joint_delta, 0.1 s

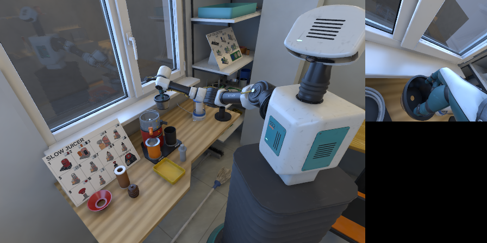R joints 31 58 69 17 -90 60, 398 -735 306, 0 -1 -100, 11 -99 1, 48, tips 17 1 127, 16 85 128, 6 43 74, -10 40 66, -21 39 60. Torso joints 399. Base. Camera 423 413 884, -11 -81 -57, -98 17 -5

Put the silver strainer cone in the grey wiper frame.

R620456477450485367548t499458481i500548478m500500500r500500500l500501500 B500500500
